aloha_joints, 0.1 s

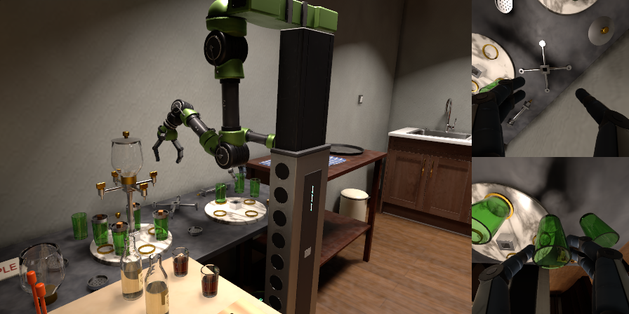R joints -16 -12 109 43 -107 111, 286 -82 129, -33 -7 -94, 21 -98 0, 46, tips 0 -31 145, 12 32 147, -12 32 147. L joints -2 -12 133 -23 -87 -148, 413 251 256, 0 0 -100, 82 58 0, 79, tips 0 49 146, 12 -47 147, -12 -47 147. Torso joints 770. Base. Camera -770 1061 608, 67 -71 -23, -72 -69 2
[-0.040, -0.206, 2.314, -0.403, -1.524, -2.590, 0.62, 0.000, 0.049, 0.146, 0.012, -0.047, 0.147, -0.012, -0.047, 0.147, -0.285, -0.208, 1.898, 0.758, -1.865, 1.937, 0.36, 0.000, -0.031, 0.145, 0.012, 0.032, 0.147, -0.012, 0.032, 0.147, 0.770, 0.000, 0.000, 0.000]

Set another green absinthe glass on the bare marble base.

[-0.040, -0.205, 2.313, -0.402, -1.524, -2.590, 0.63, 0.000, 0.049, 0.146, 0.012, -0.047, 0.147, -0.012, -0.047, 0.147, -0.451, -0.301, 1.966, 0.758, -1.887, 1.875, 0.25, 0.000, -0.017, 0.142, 0.012, 0.020, 0.145, -0.012, 0.021, 0.145, 0.770, 0.000, 0.000, 0.000]
